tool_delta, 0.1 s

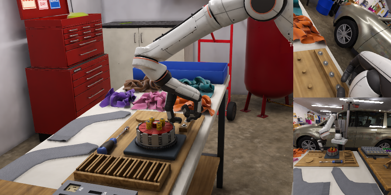R 121 466 1127, 2 100 0, 98 -2 22, 5, tips 25 47 154, 26 86 157, 9 62 106, -14 57 94, -30 55 85. Base. Camera 506, -1 30 95, 100 4 0

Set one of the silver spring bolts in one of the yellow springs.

R500500511501501500501t500499499i500500500m500500500r500500500l500500500 B500500500
